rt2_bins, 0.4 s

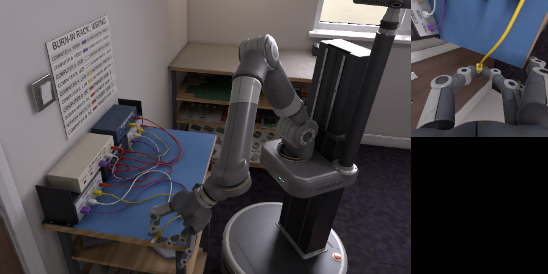R 667 234 48, 62 -23 -75, -61 46 -65, 6, tips 0 -18 175, 30 105 172, 0 11 177, -30 94 177. Base. Camera 812 855 756, -34 -78 -52, -92 38 3

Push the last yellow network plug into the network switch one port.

0 129 132 112 95 110 126 255 128 134 123 128 128 128 128 121 119 128 129 127 128 128 128
